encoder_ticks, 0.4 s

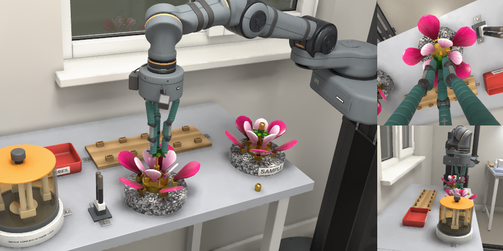R joints -1 -20 65 33 -30 99 46, 695 183 148, 0 1 -100, 83 55 0, 16. Torso joints 821. Base. Camera 950 1155 746, -28 -84 -47, -96 28 7
2041,1824,2785,2418,1708,3179,2575,16,821,0,0,2048

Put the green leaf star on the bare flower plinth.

2052,1810,2788,2425,1715,3161,2586,0,821,0,0,2048
